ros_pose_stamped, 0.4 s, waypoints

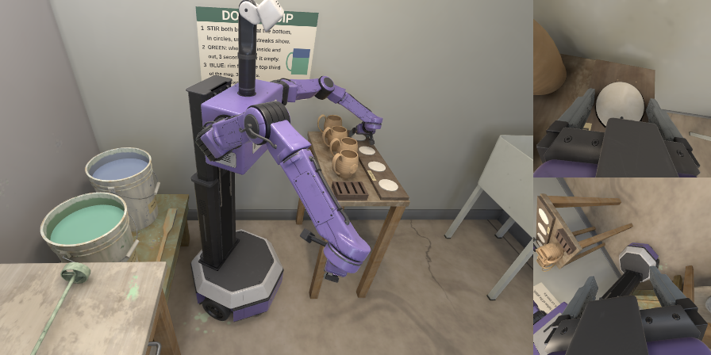R 522 -370 982, -11 56 -82, 8 -82 -57, 94. L 418 733 815, -32 61 -72, 88 47 0, 94. Base. Camera 543 -929 1629, -31 74 -60, 90 42 5
right_pose: {position: {x: 0.5220, y: -0.3702, z: 0.9817}, orientation: {x: -0.953, y: -0.054, z: 0.043, w: 0.294}}
right_gripper: {position: 0.0940}
left_pose: {position: {x: 0.4177, y: 0.7335, z: 0.8154}, orientation: {x: -0.480, y: -0.794, z: -0.193, w: 0.319}}
left_gripper: {position: 0.0940}
base: {forward: 0.0000, left: 0.0000, turn_left: 0.000}

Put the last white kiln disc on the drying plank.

right_pose: {position: {x: 0.5220, y: -0.3700, z: 0.9820}, orientation: {x: -0.954, y: -0.055, z: 0.042, w: 0.291}}
left_pose: {position: {x: 0.4176, y: 0.7333, z: 0.8584}, orientation: {x: -0.476, y: -0.793, z: -0.198, w: 0.324}}
left_gripper: {position: 0.0540}
base: {forward: 0.0000, left: 0.0000, turn_left: 0.001}
